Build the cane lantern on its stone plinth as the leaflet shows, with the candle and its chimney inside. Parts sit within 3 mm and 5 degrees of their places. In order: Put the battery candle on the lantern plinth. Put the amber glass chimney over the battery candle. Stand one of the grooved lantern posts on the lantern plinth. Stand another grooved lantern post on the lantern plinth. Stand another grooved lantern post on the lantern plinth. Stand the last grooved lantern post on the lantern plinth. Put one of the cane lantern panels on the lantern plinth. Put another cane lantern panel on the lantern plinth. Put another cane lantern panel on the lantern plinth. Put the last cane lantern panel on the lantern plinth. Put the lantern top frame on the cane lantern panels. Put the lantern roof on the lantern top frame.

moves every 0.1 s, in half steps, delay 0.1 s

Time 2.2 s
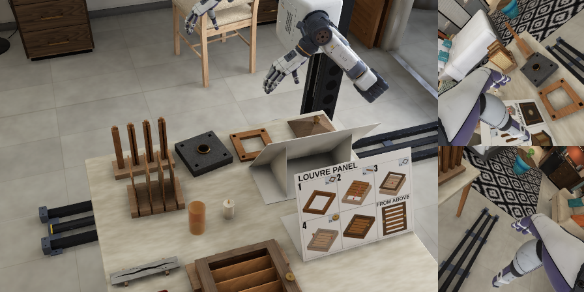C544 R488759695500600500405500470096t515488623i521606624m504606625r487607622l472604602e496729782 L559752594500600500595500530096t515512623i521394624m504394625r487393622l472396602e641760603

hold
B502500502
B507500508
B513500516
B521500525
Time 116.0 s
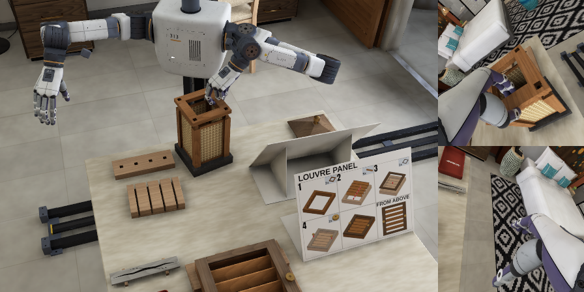C544 R378747550500600500479500402096t515488623i521606624m504606625r487607622l472604602e355735643 L504775599497600499587503549025t515472624i524432625m507432625r490457556l478459551e603757624

hold
hold
L500500500
L500504500498500500500
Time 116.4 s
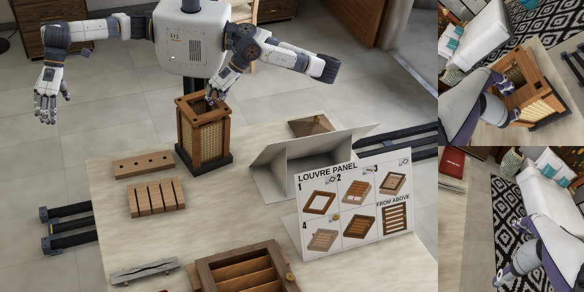C544 R377747550500600500479500402096t515488623i521606624m504606625r487607622l472604602e355735643 L504775599497600499587504549025t515472624i524432625m507432625r490457556l478459551e603757624

L500508500496498500500
L500510500
L500510502
L502512502
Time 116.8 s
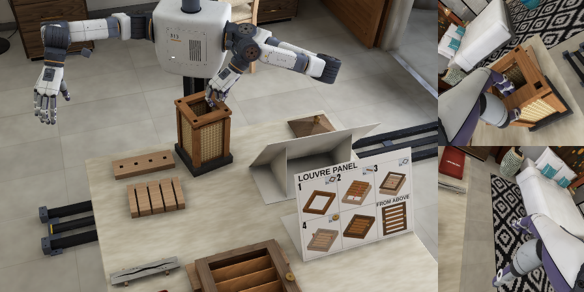C544 R378747550500600500479500402096t515488623i521606624m504606625r487607622l472604602e355735643 L504777599497600497587504550025t515472624i524432625m507432625r490457556l478459551e603758625

L502512500
L500512500
L498512500
L500512500
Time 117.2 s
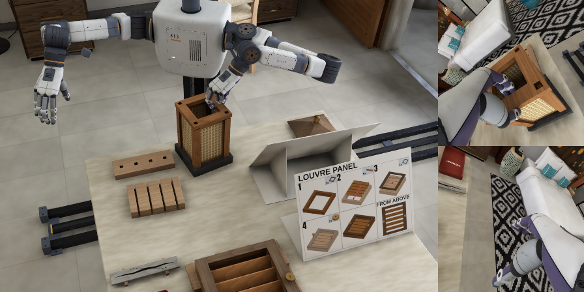C544 R378747550500600500479500402096t515488623i521606624m504606625r487607622l472604602e355735643 L504779599497600497587504550025t515472624i524432625m507432625r490457556l478459551e604758626

L500506500
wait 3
L500500500500500500500t501484496i499508498m499509497
Lt500499500i500501500m500501500
Lt500502500i500498500m500498500
Lt500503500i500496500m500496500
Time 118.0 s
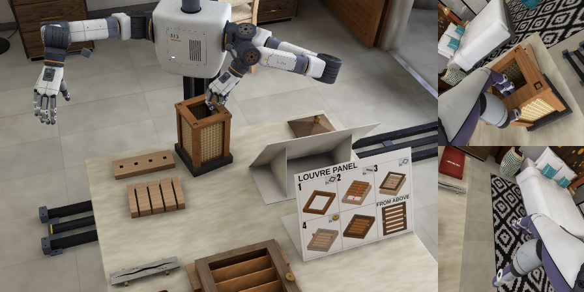C544 R378747550500600500479500402096t515488623i521606624m504606625r487607622l472604602e355735643 L504780599497600497587504550029t515474624i524431625m507431626r490457556l478459551e604758626

Lt500507500i500493500m500494500r500501502l500501501
Lt500507500m500495500r500501504l500501503
Lt500505500i500498500r500501503
Lr500501506l501501506
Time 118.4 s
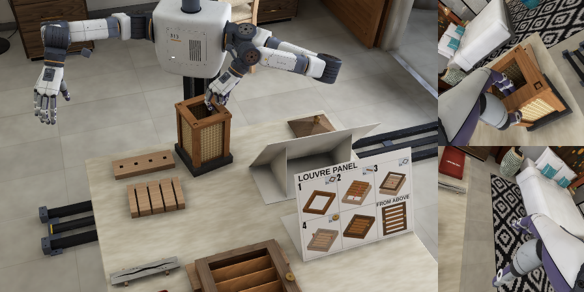C544 R378747550500600500479500402096t515488623i521606624m504606625r487607622l472604602e355735643 L504780599497600497587504550041t515481624i524425625m507425626r490458559l478460553e604758626

Ll501500503
L500498500r500501505l500500503
L500482500l500500502
L500454500
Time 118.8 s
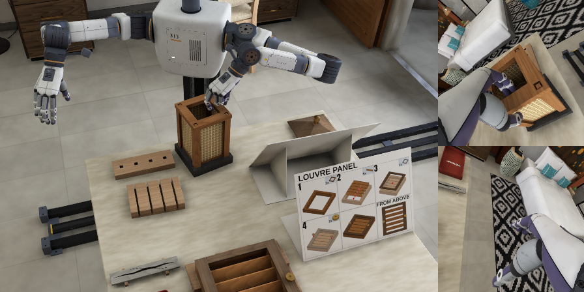C544 R378747550500600500479500402096t515488623i521606624m504606625r487607622l472604602e355735643 L504780599497600497587504550042t515482624i524425625m507425626r490460565l478460557e604758626

L514444503500502498500
L547462514500506498500r500500501
L579490522502508498500
L596512529502510500500l500501501
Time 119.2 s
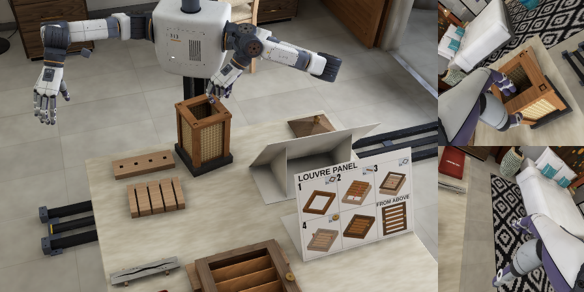C544 R377748550500600500479500402096t515488623i521606624m504606625r487607622l472604602e355735643 L509771600498600497588504548042t515482624i524426625m507425626r490460566l478460559e608755634

L602526531502512500500e551466670
L604534531500512500500e531464679
L606536531500512500500l501500500
L606536531500512498500
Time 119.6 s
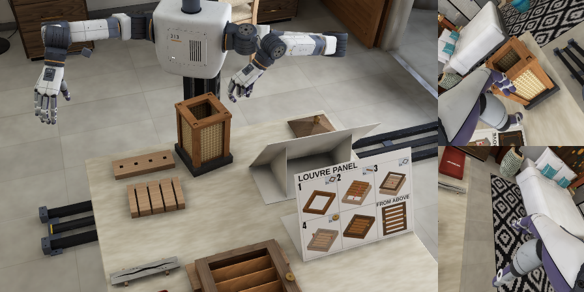C544 R378747550500600500479500402096t515488623i521606624m504606625r487607622l472604602e355736643 L530777606497600498591503541042t515482624i524426625m506425626r490460566l478461560e616748669

L606538531502512498500i500499500
L606538531502512498500
L608538530502512498500
L608540532500512498500
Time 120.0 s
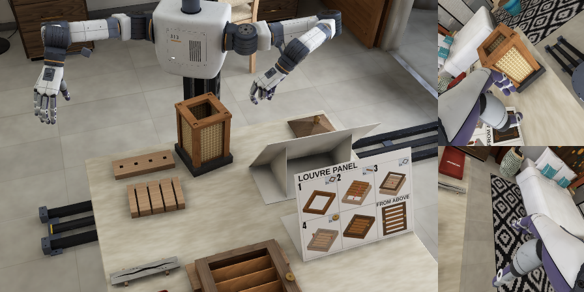C544 R378747550500600500479500402096t515488623i521606624m504606625r487607622l472604602e355736643 L551784612498600499594503533042t515482624i524425625m506425626r490460566l479461560e613745692

L608540532500512498500
L608538530502512498500e485510549
L608538530502512496500e488510533
L606538529502512496500e491510524
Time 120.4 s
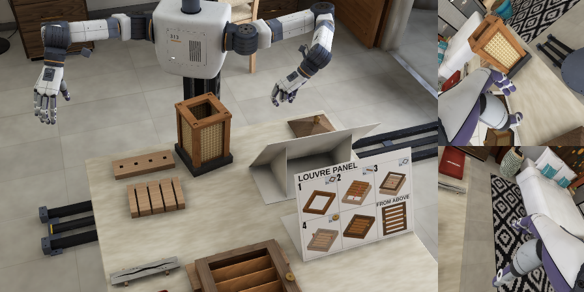C544 R378747550500600500479500402096t515488623i521606624m504606625r487607622l472604602e355736643 L575793619498600499597502525042t515482624i524425625m506425626r490460566l479461560e609747703

L600538529502512496500
L596540527502512498500
L589542525500512498500
L581542522500510498500
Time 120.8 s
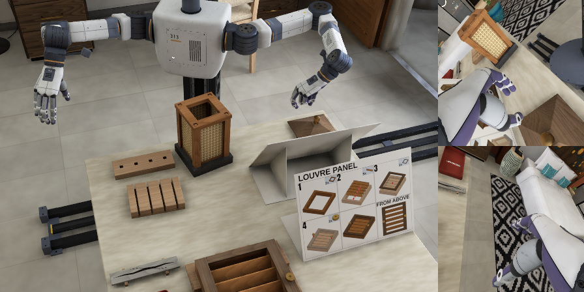C544 R378747550500600500479500402096t515488623i521606624m504606625r487607622l472604602e355736643 L592800624499600500598501518042t515482624i524425625m506425626r490460566l479461560e608749705

L567544519
L547550514502504498500
L528544509502504498500
L514524501
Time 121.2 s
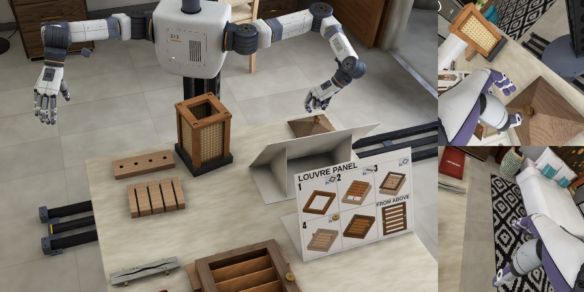C544 R378747550500600500479500402096t515488623i521606624m504606625r487607622l472604602e355736643 L605810628499600500599501514042t515482624i524425625m506425626r490460566l479461560e609750704

hold
L500500500500500498500
hold
L500502500m500501500
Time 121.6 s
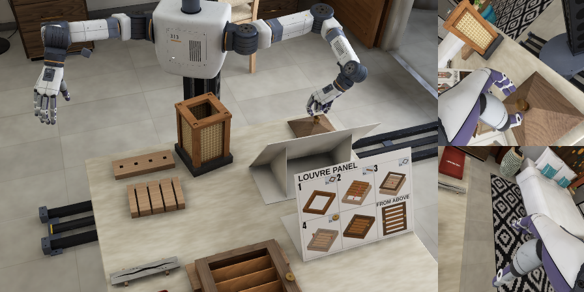C544 R378747550500600500479500402096t515488623i521606624m504606625r487607622l472604602e355736643 L605811628500600500599500513042t515482624i524425625m506425626r490460566l479461560e609750704

L500512498t500495500i500502500m500503499r500500499
L498524498t500497500i500503500m500503500r499500500
L498528500t500493499i500504499m500504499r500500499
L500526500t500498500i500503500m500503500r499500500
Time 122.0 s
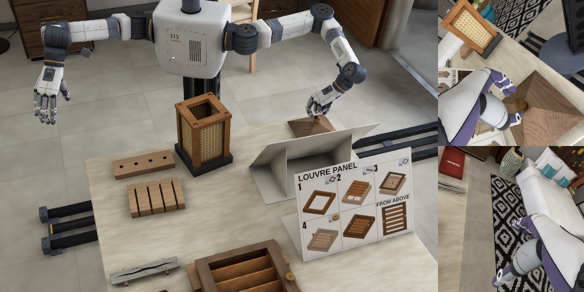C544 R378747550500600500479500402096t515488623i521606624m504606625r487607622l472604602e355736643 L605814628500600500599500513037t515478624i524427625m506427625r490460566l479461560e609750703

L500526500t500490500i500511500m500512500r500499500
L500528500t500491501r500500501
L500520500t500491500i500510500m500507500
L500510500t500503500m500500499
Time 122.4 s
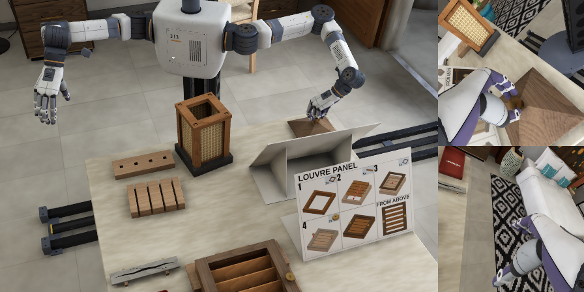C544 R378747550500600500479500402096t515488623i521606624m504606625r487607622l472604602e355736643 L605819628500600500599500513020t515471625i524437625m507436626r490460566l479461560e610751702

Lt501490497i499504499m499506498r500500499l500500499
Lt502478492i498509496m499512495r500500497l500500498
Lt503472490i498511496m499514495l501500497
L502488500t502478493i498509497m500511496r500500497
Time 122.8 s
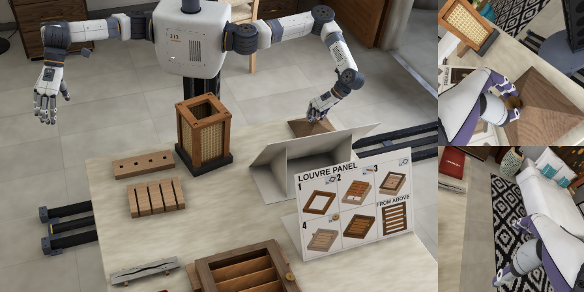C544 R378747550500600500479500402096t515488623i521606624m504606625r487607622l472604602e355736643 L605820628500600500599500513018t515471624i524438625m506437625r490460565l479461558e610751702

L500458500i498509497r500500497l501499497
L498430500t502477492i498511496m500512495r500500497
L494414500t503474490i498512495m499514493r500500497l500500498
L494408498t503471489i498514495m499516493r500500497l500500498
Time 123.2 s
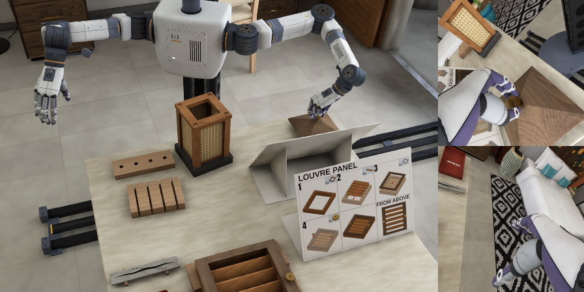C544 R378747550500600500479500402096t515488623i521606624m504606625r487607622l472604602e355736643 L605811628500600500599500513018t515470624i524438625m506437626r490460561l479460555e609749704

L492410496t503471488l500500498
L488410495m500515493r500499497l500499498
L484410495l500499498
L478408493500498500500
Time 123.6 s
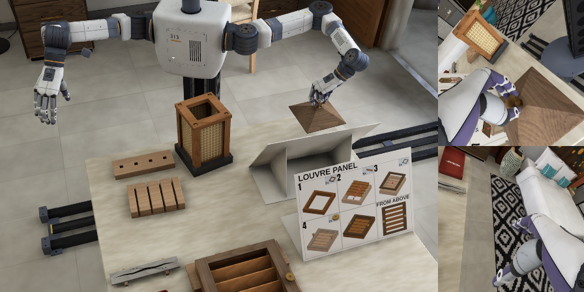C544 R378747550500600500479500402096t515488623i521606624m504606625r487607622l472604602e355736643 L603794627500600500599500513017t515469624i524438625m505437626r490460558l479460552e608746704

L470408492r499499499l500499499
L461410488500498500500
L453414484500498500500
L441422481500496502500r500498499
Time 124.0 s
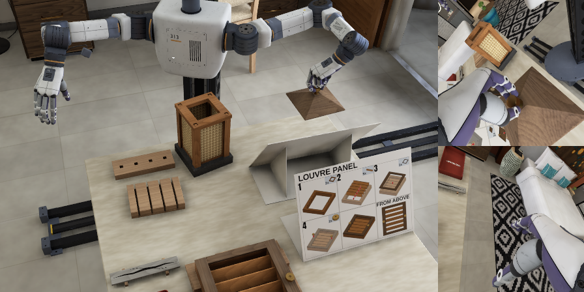C544 R378747550500600500479500402096t515488623i521606624m504606625r487607622l472604602e355736643 L597776625501600500599499514017t515469624i524438625m505437626r490459557l478459551e609743702

L425430478500496502500
L410442473500496500500
L400458467500494500500
L396472465
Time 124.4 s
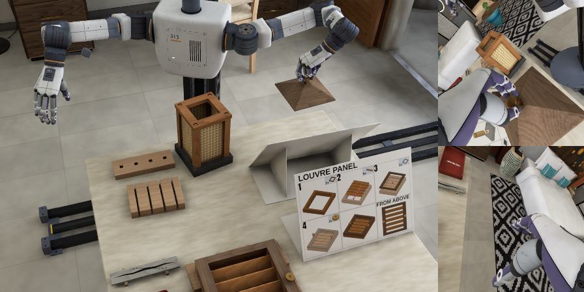C544 R378747550500600500479500402096t515488623i521606624m504606625r487607622l472604602e355736643 L582763621501600500599499517017t515469624i524438625m505437626r490457556l478458551e611740696

L392480464500494502500
L392482466500494502500
L390482464498494502500
L390482464498494502500
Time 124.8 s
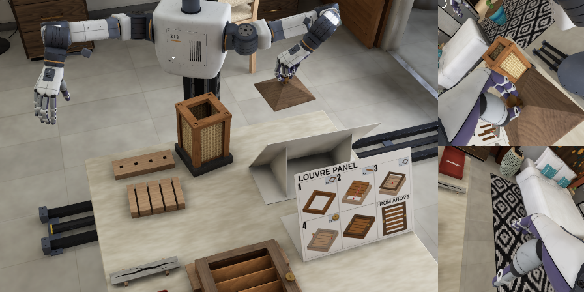C544 R378747550500600500479500402096t515488623i521606624m504606625r487607622l472604602e355736643 L558759613501600500598499521017t515469624i524438625m505437626r490457556l478458551e613739683

L388484464500494500500
L396484465500494500500
L408486469t502473489
L422486472498496502500e475596329
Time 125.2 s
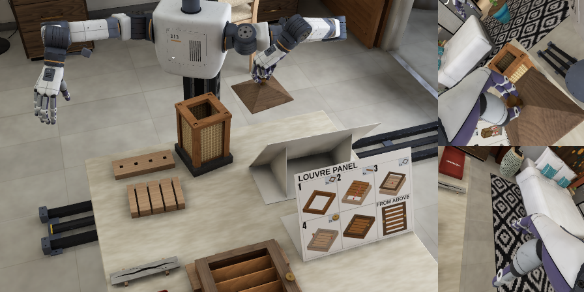C544 R378747550500600500479500402096t515488623i521606624m504606625r487607622l472604602e355736643 L537756607501600500597499524017t515469624i524438625m505437626r490457556l478458551e614747656

L420488472500494502500e448592316
L408484469500494502500e421562322
L394482467500494500500
L390482468500494500500
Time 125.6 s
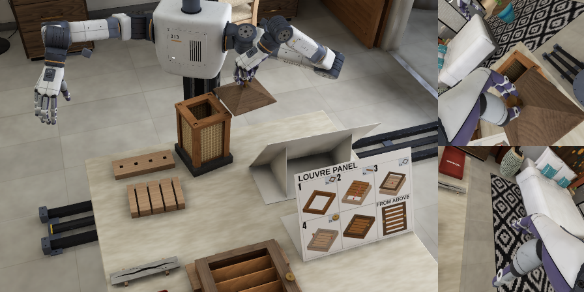C544 R378747550500600500479500402096t515488623i521606624m504606625r487607622l472604602e355736643 L523754601500600501596500528017t515469624i524438625m505437626r490457556l478458551e601761622

L394486469
L404490471498496500500t501473489i497515494
L412496473498496500500
L421504474498494502500
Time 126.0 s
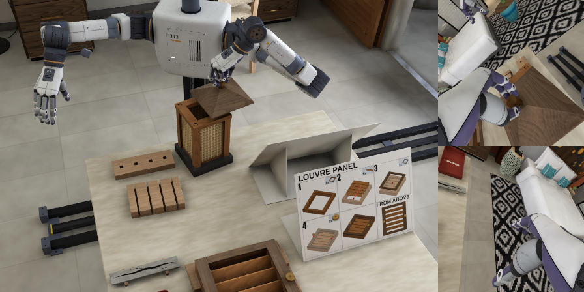C544 R378747550500600500479500402096t515488623i521606624m504606625r487607622l472604602e355736643 L502752595501600500595499531017t515469624i524438625m505437626r490457556l478458551e583759603

L435514479500496502500
L457528486
L480530493
L494520498
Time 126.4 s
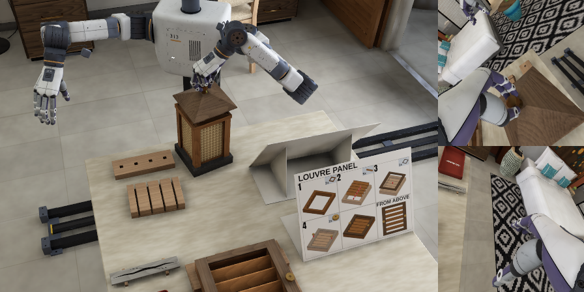C544 R377747550500600500479500402096t515488623i521606624m504606625r487607622l472604602e355736643 L490756591500600501594499533017t515469624i524438625m505437626r490457556l478458551e576761598

hold
hold
hold
L502498502496498502500
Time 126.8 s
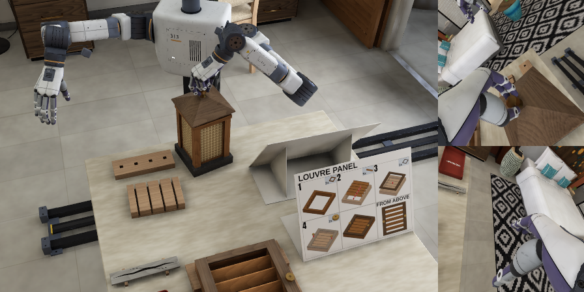C544 R378747550500600500479500402096t515488623i521606624m504606625r487607622l472604602e355736643 L490758591500600501594500533017t514469624i524438625m505437626r490457556l478458551e577761598

L504500504492498502500
hold
hold
hold
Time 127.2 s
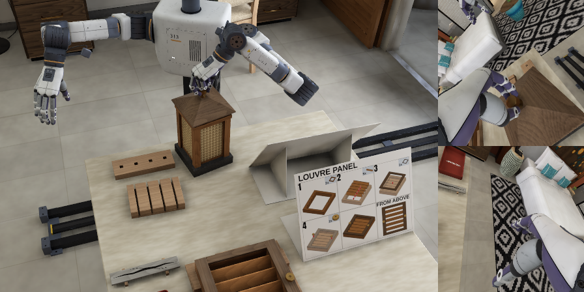C544 R378747550500600500479500402096t515488623i521606624m504606625r487607622l472604602e355736643 L491758592499600497594502534017t514469624i524438625m505437626r490457556l478458551e578762599

L498498500
hold
L500500500
L500504500
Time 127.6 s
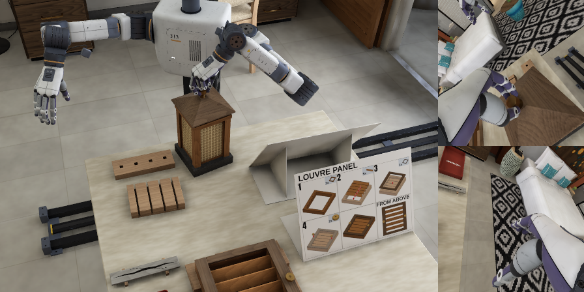C544 R378747550500600500479500402096t515488623i521606624m504606625r487607622l472604602e355736643 L490758592499600497594502534017t514469624i524438625m505437626r490457556l478458551e578762599

L500508500
L500510500
L500510502
L500510502
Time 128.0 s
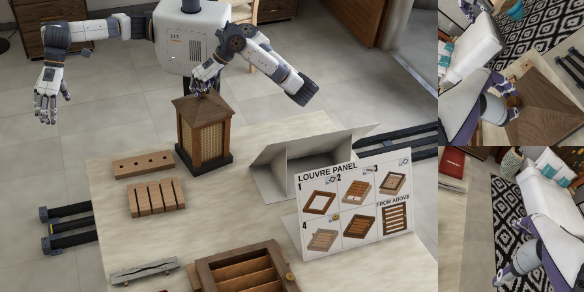C544 R378747550500600500479500402096t515488623i521606624m504606625r487607622l472604602e355736643 L490760591499600497594502534017t514469624i524438625m505437626r490457556l478458551e579763600

L500506502
L500502500
L500498500
hold
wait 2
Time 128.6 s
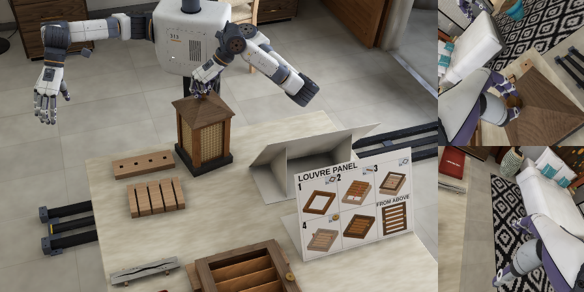C544 R378747550500600500479500402096t515488623i521606624m504606625r487607622l472604602e355736643 L490761592499600497594502534018t514470624i524438625m505437626r490457556l478458551e579764600

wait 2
L500500500t501481494i498510497m500510496
Lt500496499i499502499m500503499
Lt500501500i500498500m500499500
Lt500503500i500496500m500496500
Lt500506500i500494500m500493500r500500501l500500501
Lt500507500i500492500m501491499r500502504l500500503
Li500495500m501495499r500501503l500501503
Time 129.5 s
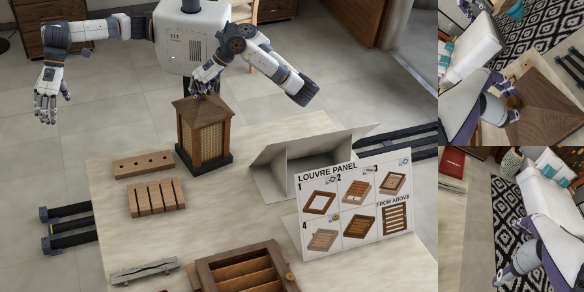C544 R378747550500600500479500402096t515488623i521606624m504606625r487607622l472604602e355736643 L491762592499600497594502534031t514476624i524431625m505430626r490458557l478458552e579764600

Lt501502500r500502506l501502505
L500498500m500501500
L500496500r500500504l500500503
L500488500r500500502l500500502
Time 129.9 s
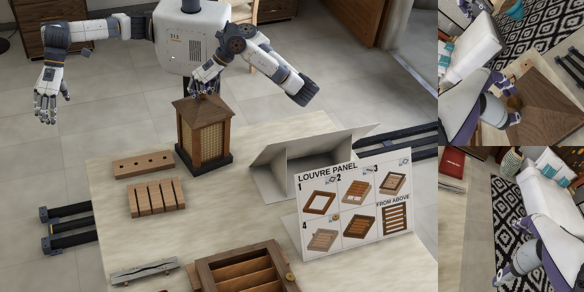C544 R378747550500600500479500402096t515488623i521606624m504606625r487607622l472604602e355736643 L490761592499600497594502534035t515478624i524429625m506429625r490460563l479460557e579764600

L500468500r500500502l500500502
L504448504t500501500i500498500m500498500r500500502
L517442511
L531446522t500503500i500496500m500496500r500500501l501501501
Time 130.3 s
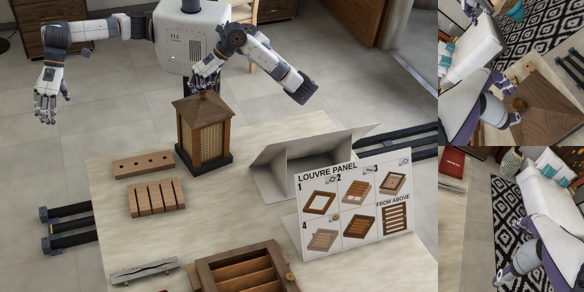C544 R377747550500600500479500402096t515488623i521606624m504606625r487607622l472604602e355736643 L492753592499600497594502534037t515479624i524428625m506427625r490459566l478460559e577759599

L544458532
L552468539t500504500i500496500m500496500
L554476541
L554478539500500500500t500504500i500496500m500496500
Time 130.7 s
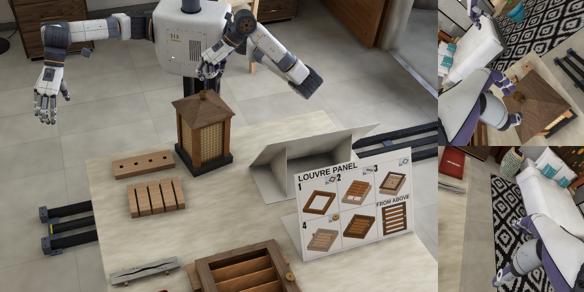C544 R378747550500600500479500402096t515488623i521606624m504606625r487607622l472604602e355736643 L501746599499600497594503534045t515482624i524423625m506423625r490460566l479461560e583755603

L552482537t500503500
L544486532
L525492519
L508498506
